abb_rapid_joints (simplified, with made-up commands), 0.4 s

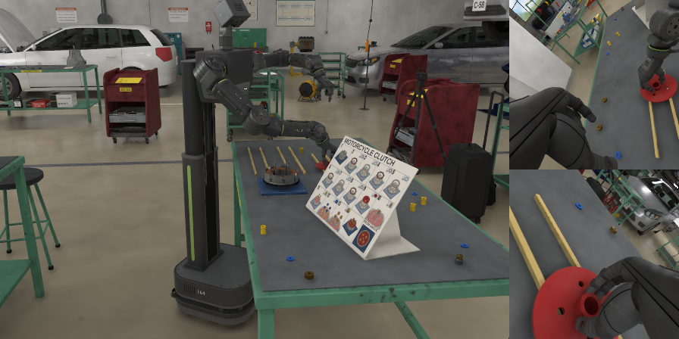R joints 48 7 -69 62 51 -45 -7, 549 80 876, 0 1 -100, 56 83 0, 26, tips 13 19 105, 20 58 106, 5 58 105, -8 34 55, -18 33 50. L joints 105 86 -105 125 80 -54 18, 452 302 1138, 0 0 -100, -91 42 0, 34, tips 13 -8 105, 13 -71 105, 5 -37 62, -8 -34 56, -18 -33 50. Torso joints 851. Base. Camera 1081 -1905 1504, -40 86 -31, 91 42 0
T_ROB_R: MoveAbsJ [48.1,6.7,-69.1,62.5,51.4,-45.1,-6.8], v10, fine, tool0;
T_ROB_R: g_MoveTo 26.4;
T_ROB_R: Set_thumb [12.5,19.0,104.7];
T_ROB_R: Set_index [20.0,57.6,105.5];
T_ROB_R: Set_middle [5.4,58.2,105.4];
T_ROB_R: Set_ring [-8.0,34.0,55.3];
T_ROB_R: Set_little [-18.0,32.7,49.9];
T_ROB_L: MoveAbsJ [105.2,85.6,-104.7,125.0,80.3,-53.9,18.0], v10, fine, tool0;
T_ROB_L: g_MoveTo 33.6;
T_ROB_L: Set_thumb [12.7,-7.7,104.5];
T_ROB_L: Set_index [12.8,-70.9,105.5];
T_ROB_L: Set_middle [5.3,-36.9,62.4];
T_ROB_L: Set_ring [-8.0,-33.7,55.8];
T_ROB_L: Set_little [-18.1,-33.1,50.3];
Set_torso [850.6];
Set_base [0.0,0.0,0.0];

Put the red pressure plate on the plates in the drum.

T_ROB_R: MoveAbsJ [48.4,7.2,-69.0,64.0,51.1,-46.1,-6.0], v20, fine, tool0;
T_ROB_R: g_MoveTo 8.2;
T_ROB_R: Set_thumb [14.7,42.9,97.2];
T_ROB_R: Set_index [18.3,44.4,101.4];
T_ROB_R: Set_middle [4.3,46.7,100.9];
T_ROB_R: Set_ring [-7.9,34.0,51.2];
T_ROB_R: Set_little [-16.9,32.7,47.2];
T_ROB_L: Set_thumb [12.8,-7.7,104.5];
T_ROB_L: Set_middle [5.3,-37.0,62.4];
T_ROB_L: Set_ring [-8.1,-34.4,55.3];
T_ROB_L: Set_little [-18.0,-33.2,50.3];
